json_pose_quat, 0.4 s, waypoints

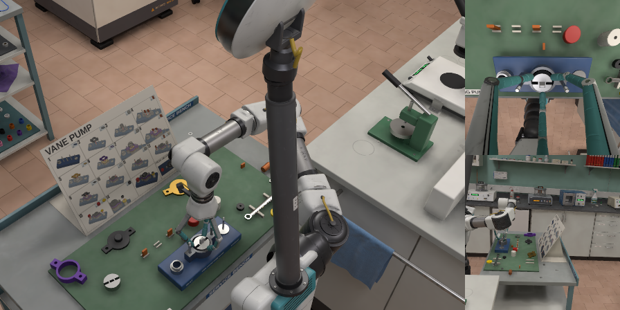R 363 -50 81, 0 0 -100, -48 -88 0, 43, tips 0 -29 199, 23 13 199, -25 14 199. Camera -281 596 1375, 45 -53 -72, -73 -68 5
{"arm": {"position": [0.363, -0.050, 0.081], "rotation": [0.001, -0.969, 0.249, 0.001], "gripper": 0.043, "thumb": [0.000, -0.029, 0.199], "index": [0.023, 0.013, 0.199], "middle": [-0.025, 0.014, 0.199]}}

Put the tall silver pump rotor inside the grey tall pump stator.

{"arm": {"position": [0.363, -0.050, 0.078], "rotation": [0.000, -0.969, 0.248, 0.000], "gripper": 0.061, "thumb": [0.000, -0.037, 0.199], "index": [0.033, 0.019, 0.199], "middle": [-0.032, 0.018, 0.200]}}
